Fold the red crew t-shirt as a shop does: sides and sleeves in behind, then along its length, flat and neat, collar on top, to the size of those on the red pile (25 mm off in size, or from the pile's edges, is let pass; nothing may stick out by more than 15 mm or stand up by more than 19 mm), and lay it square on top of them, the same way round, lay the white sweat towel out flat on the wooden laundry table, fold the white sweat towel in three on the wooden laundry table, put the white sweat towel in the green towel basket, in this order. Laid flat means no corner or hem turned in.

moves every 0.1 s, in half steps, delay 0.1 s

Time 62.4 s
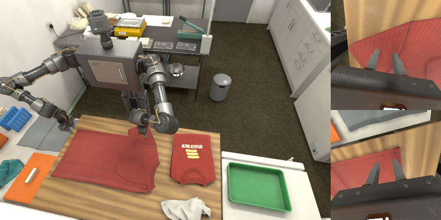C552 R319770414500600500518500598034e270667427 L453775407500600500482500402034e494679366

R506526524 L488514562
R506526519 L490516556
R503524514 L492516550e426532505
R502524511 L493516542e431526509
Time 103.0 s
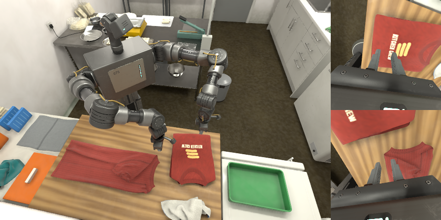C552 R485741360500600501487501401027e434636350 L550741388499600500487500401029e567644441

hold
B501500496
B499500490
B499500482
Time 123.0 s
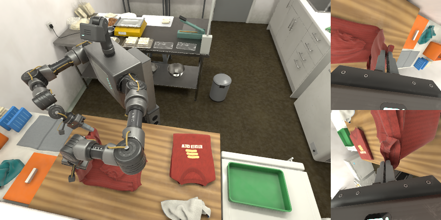C552 R383718382564577491424564511002e302666438 L375719327459591506410458513007e463645311

R476498515500508500500 L458498517499508502500 B500500524
R475498516500508500500 L457500519499508502500 B500500524
R473500516500510500500e474500531 L457500519500510500500 B500500524
R471500515500510500500e473500533 L453498519500510500500 B500500525
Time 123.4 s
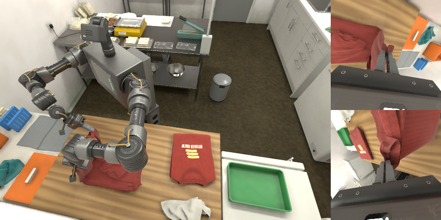C552 R384718382564577491424564510002e299667435 L376718327458591506410458512007e464644313

R470500517500510500500e473502533 L450498520500510500500 B500500525
R470500517500510500500e474506531 L450500520500510500500 B500500526
R470500517500510500500e473506533 L450500520500510500500 B500500525
R470500517500510500500e474506531 L452500521499510502500 B500500526
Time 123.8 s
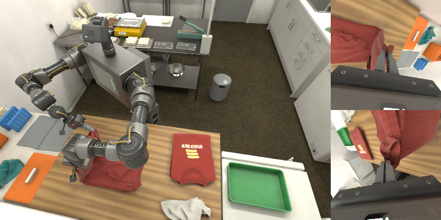C552 R384718382563577491424564510002e296667432 L376718327459591506410458512007e465643316

R470500517500510500500e474504531 L450498520499510502500 B500500526
R470500517500510500500e473502533 L450500520500510500500 B500500527
R470498517500510500500 L448498520500510500500 B500500526
R468500518500512500500 L448500521500510500500 B500500526
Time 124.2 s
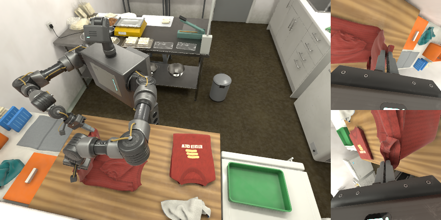C552 R384718381563577492424564510002e293668428 L377718327458591506410458512007e466643319

R468500518500512500500 L448498521499512502500 B500500526
R469500516500510500500 L448498521499512502500e451492506 B500500526
R470498517500510500500 L450498520500510500500 B500500525
R470500517500510500500 L450500520500510500500 B500500525
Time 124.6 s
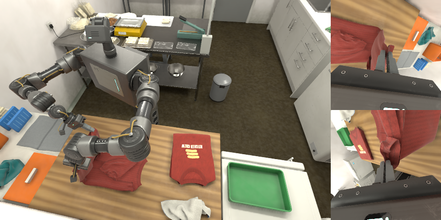C552 R384718381563577491424564510002e291668424 L376718327458591506410458512007e466642322

R470500517500510500500 L450500520500510500500 B500500525
R470500517501510498500 L450500520500510500500 B500500525
R470500517501510498500 L453498519500510500500 B500500524
R470500517500510500500 L453500519499510502500 B500500524
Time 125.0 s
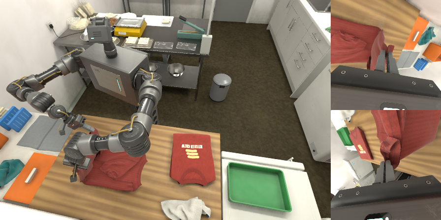C552 R384718382564577491424564510002e288669421 L376718327459591506410458512007e466642326

R473500516500510500500 L453500519499510502500 B500500523
R473498516500510500500 L453500519500510500500 B500500522
R473500516500510500500 L453498517500510500500 B500500521
R471500515500510500500 L455498518500508500500 B500500521
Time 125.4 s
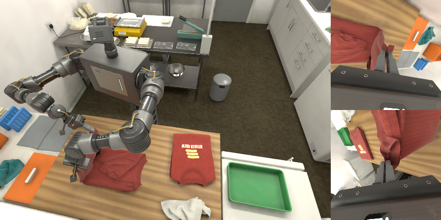C552 R384718382564577491424564510002e286670418 L376718327458591506410458512007e465642330

R474500514500508500500 L457500519500508500500 B500500520
R476498515500508500500 L460500517500508500500 B500500519
R478500513500508500500 L462500516499508502500 B500500518
R478500513500508500500 L463498514499508502500 B500500517
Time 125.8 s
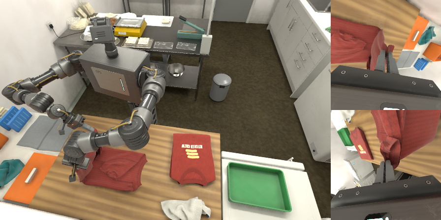C552 R383718382564577491424564510002e285670416 L375719327459591506410458512007e464642334

R479500511500508500500 L465498515500508500500 B500500516
R479498511500506500500 L465498515500508500500 B500500515
R479500511500506500500 L467500514500506500500e467494509 B500500514
R483500511500506500500 L468500512500506500500 B500500514
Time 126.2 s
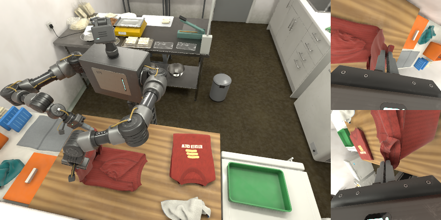C552 R383718382563577490424564511002e283670414 L375718328459591506410458513007e463642337

R484500509500506500500 L473500511500506500500 B500500513
R487498508500506500500 L474498512499506502500 B500500511
R486500510500506500500 L477500511499504502500 B500500509
R486500510 L478498509500504500500 B500500508
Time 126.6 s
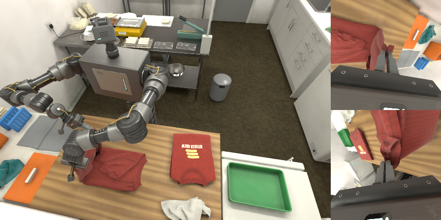C552 R382718382563577490424564511002e282670413 L374718328459591506410458514007e462642340

R487500508500504500500 L480500508500504500500 B500500507
R489500507500504500500 L483500507500504500500 B500500506
R492500505 L485500505 B500500505
R494500504500502500500 L488498504500502500500 B500500504
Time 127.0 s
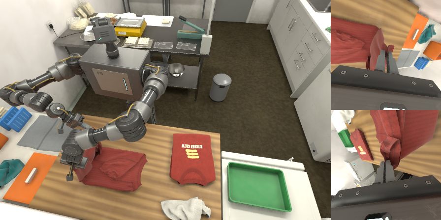C552 R382718383563577489424564512002e281670413 L373719328459591507410458514007e460642341

R495500502 L490498505500502500500
R495500502500502500500 L492500505500502500500
R495498502500502500500 L494500504500502500500
L495500502
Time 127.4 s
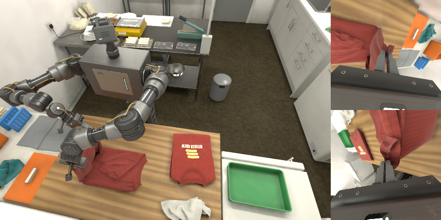C552 R381718383563577489424564512002e280670413 L371718329459591507410458515007e459642342

R499500502
hold
hold
hold
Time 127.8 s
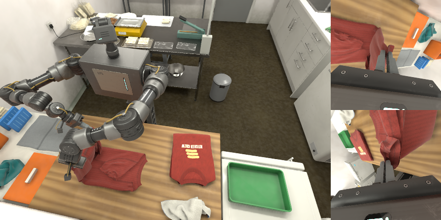C552 R380718383563577489424564513002e280670414 L371718329459591507410458516007e458642343

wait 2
R504504499 L504504499
R511508498501500503500 L511508498
R518514496501500504500 L518514496
R523518496502500507500 L523518496
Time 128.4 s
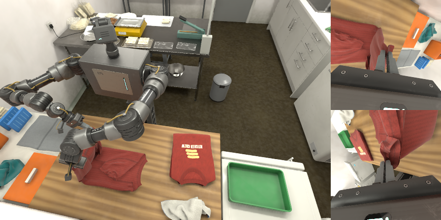C552 R381719383563577489424564513002e281670413 L371719329459591507410458516007e459643342

R528524493502500507500 L530524494
R532528493501500509500 L534530495
R539534493502500511500 L541534492499500502500
R545538493502500513500 L545538493
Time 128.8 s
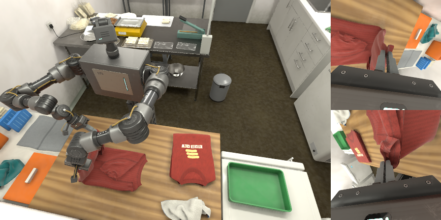C552 R386724382559580490421560514002e287672405 L377724328459591507410458515007e464645340

R548538490502500513500 L550540491501500503500
R548540490503500514500 L550542491501500503500
R548540490503500514500 L548540490501500504500
R546540491502500513500 L546540491
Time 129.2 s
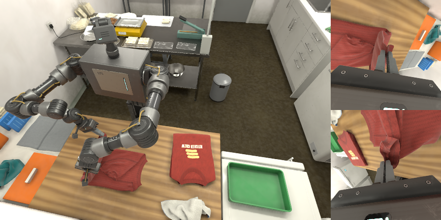C552 R396731380551585491416552514002e300674392 L386732326458590507411457515007e473651338

R546540491502500513500 L547540494501500503500
R546540491502500513500 L548542492
R548540492502500513500 L548542492501500503500
R546538491502500513500e578492462 L546540491
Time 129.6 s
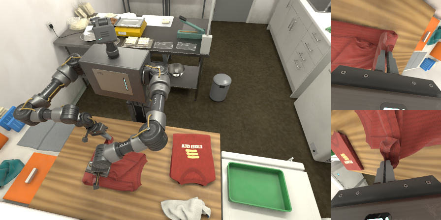C552 R405740378543590493411544515002e315677383 L395740324456590508412455515007e482657337

R541534492502500513500e577474464 L543536492501500503500
R537530492502500511500e568480471 L539532493499500502500
R530526494501500509500 L532526494
R525522496502500507500 L525520496499500502500
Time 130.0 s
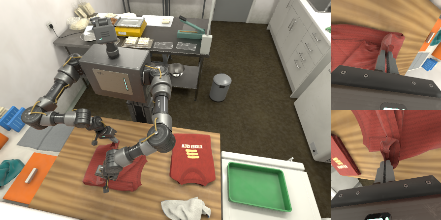C552 R414747376535594494408535515002e329675376 L404748323455589508413454515007e490662337

R516516497500500506500 L518516498
R511510498 L513512498
R507506498
hold
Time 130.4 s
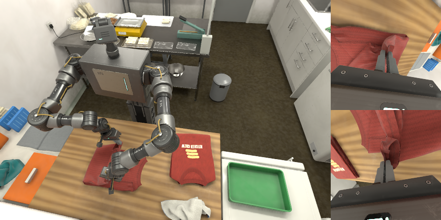C552 R418751376531595495406531516002e337676374 L408751322454588508413453515007e494664337

hold
hold
R498498499500502500500 L497500501 B500500501
L497500501 B500500503
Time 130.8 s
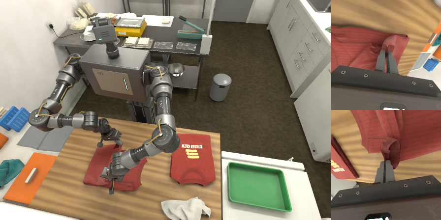C552 R418751376531595495406531516002e337676374 L409751322454588508413453515007e494664337

R497498501 L496500501 B500500505
R495500502 L494500500 B500500508
R493500502500502500500 L489500502500502500500e485492499 B500500511
R491500501 L484500503500504500500 B500500514
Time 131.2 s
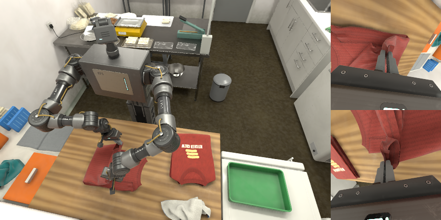C552 R418751376531595495406531515002e337676373 L409751322454588507413453514007e495664338

R489500502500504500500 L480498501499504502500 B500500516
R484500503499506502500 L476498502499504502500 B500500518
R482500502499506502500 L471498504500506500500 B500500520
R478500501500506500500 L466500507500508500500 B500500521
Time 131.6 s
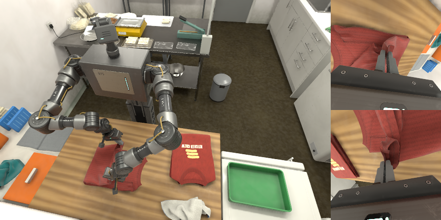C552 R420751376531595495406531514002e340676370 L412751321453588506413453512007e496663341

R476500502500508500500 L462500505500508500500 B500500522
R471500502500510500500 L456500505500508500500 B500500523
R471498502500510500500 L454498505500508500500 B500500525
R471500502502508501500 L456500505500508500500 B500500525
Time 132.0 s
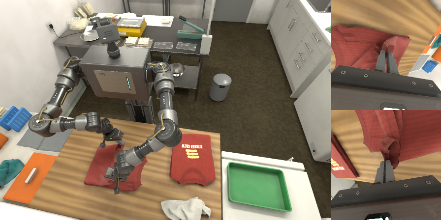C552 R421751375531595495406531513002e342676365 L414751321454588506412453512007e496664344

R473500503500508500500 L456500505500510500500 B500500524
R471500504500510500500 L453500506500510500500 B500500523
R469500504500510500500 L451500506500510500500 B500500523
R469500504500510500500 L449498505499510502500 B500500522
